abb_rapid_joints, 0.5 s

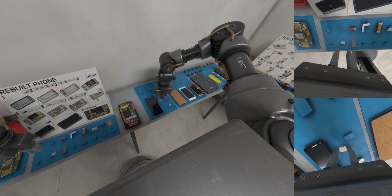R joints 103 38 -125 108 -62 2 -11, 490 -302 18, 0 0 -100, -21 -98 0, 30. L joints 120 55 -126 130 -71 6 -33, 401 362 105, 0 0 -100, -24 -97 0, 22. Torso joints 635. Base. Camera 121 -31 565, 59 -26 -77, -40 -92 0
T_ROB_R: MoveAbsJ [103.4,38.3,-125.2,108.4,-61.6,2.0,-10.6], vmax, fine, tool0;
T_ROB_R: g_MoveTo 30.5;
T_ROB_L: MoveAbsJ [120.2,54.6,-126.2,130.4,-71.0,5.9,-32.8], vmax, fine, tool0;
T_ROB_L: g_MoveTo 22.4;
Set_torso [635.1];
Set_base [0.0,0.0,0.0];

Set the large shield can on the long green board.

T_ROB_R: MoveAbsJ [102.5,38.1,-125.3,107.9,-61.1,1.3,-10.7], vmax, fine, tool0;
T_ROB_R: g_MoveTo 21.4;
T_ROB_L: MoveAbsJ [120.2,54.6,-126.2,130.3,-71.0,5.9,-32.8], vmax, fine, tool0;
